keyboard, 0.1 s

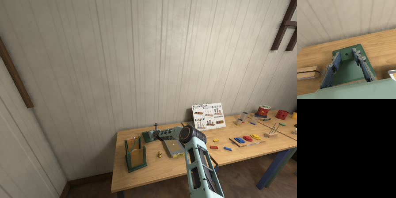R 20 716 842, -26 55 80, 95 0 31, 46. Base. Camera 784, 0 37 93, 100 0 0

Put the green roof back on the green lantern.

> x40
